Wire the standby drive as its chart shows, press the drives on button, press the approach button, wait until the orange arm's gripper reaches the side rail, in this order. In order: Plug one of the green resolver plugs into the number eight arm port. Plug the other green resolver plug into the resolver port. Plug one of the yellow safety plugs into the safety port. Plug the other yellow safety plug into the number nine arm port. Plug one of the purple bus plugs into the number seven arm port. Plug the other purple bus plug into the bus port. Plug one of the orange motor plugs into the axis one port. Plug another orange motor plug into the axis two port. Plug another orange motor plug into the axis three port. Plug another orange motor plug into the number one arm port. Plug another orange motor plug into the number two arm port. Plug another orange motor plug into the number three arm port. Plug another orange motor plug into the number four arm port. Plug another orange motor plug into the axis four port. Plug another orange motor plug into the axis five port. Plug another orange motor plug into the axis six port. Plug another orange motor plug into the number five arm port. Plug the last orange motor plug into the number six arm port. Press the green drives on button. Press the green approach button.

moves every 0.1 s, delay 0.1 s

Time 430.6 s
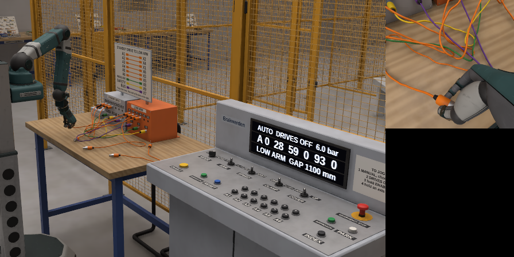C516 R305723999461574555574561470006t515531624i515560625m506544568e305580999

R481500552490524511500m500500497
R481502551491525508500m500500497
R479504550492526506500
R476506546491526504500
R471510529490523502500t505519494m500501499
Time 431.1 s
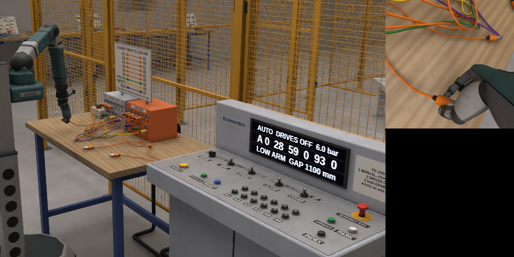C516 R295724999474577558537563432005t514532623i518561626m506544564e288581999

R469514512490518501500
R477516502493510500500t505516495i500482493
R487515498t505514496i500485494
R495510498t504512497i500487496
Rt503508498i501491498
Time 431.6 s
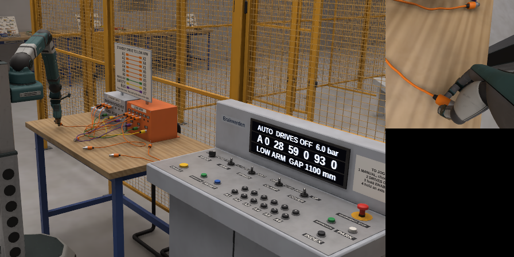C516 R282731999487585551515553416007t516531624i516561625m506545563e277591999

Rt502509498
Ri501491497
hold
hold
R500499500t501505499i501495499
